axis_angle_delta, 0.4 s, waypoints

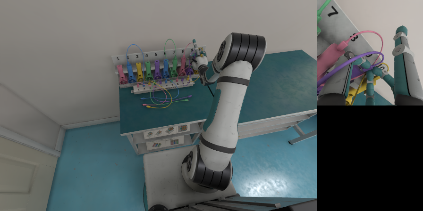R 769 -216 200, 100 -3 -1, -3 -100 -2, 10, tips 0 -13 132, 95 -31 143, 6 12 133, -7 10 132, -100 -32 140. Base. Head -10 56. Camera 13 173 756, 55 -10 -83, -17 -99 0

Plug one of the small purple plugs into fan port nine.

position: 0.8 0.9 0.0; rotation: -1.00 -0.05 -0.01 3.9; gripper: 0.0; thumb: 0.0 0.8 -0.6; index: 0.5 -0.2 -0.4; middle: -0.4 -0.8 -0.6; ring: 0.5 -0.6 -0.5; little: 0.0 0.0 0.0
base: 0.0 -0.1 0.0
